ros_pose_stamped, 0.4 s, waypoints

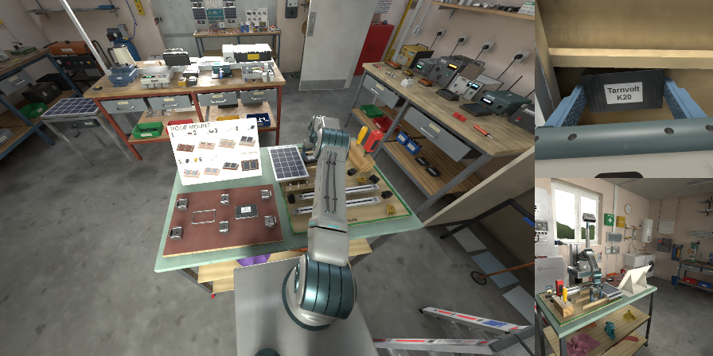R 711 -239 31, -1 0 -100, 10 -100 0, 89. Base. Camera 0 137 737, 64 -11 -76, -17 -99 0
pose: {position: {x: 0.7112, y: -0.2393, z: 0.0308}, orientation: {x: -0.999, y: -0.050, z: 0.006, w: 0.001}}
gripper: {position: 0.0893}
base: {forward: 0.0000, left: 0.0000, turn_left: 0.000}

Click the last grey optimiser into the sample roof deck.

pose: {position: {x: 0.7110, y: -0.2383, z: 0.0655}, orientation: {x: -0.999, y: -0.050, z: 0.005, w: 0.001}}
gripper: {position: 0.0793}
